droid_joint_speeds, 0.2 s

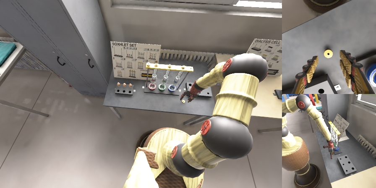R joints 10 23 46 90 1 20 0, 521 -81 787, 0 1 -100, 18 98 1, 58. Torso joints 268. Base. Camera 36 208 1737, 40 12 -91, 29 -96 0

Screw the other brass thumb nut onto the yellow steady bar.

[0.00, 0.24, 0.07, -0.15, 0.00, -0.15, 0.00, 0.67, 0.000, 0.000, 0.000, 0.00]
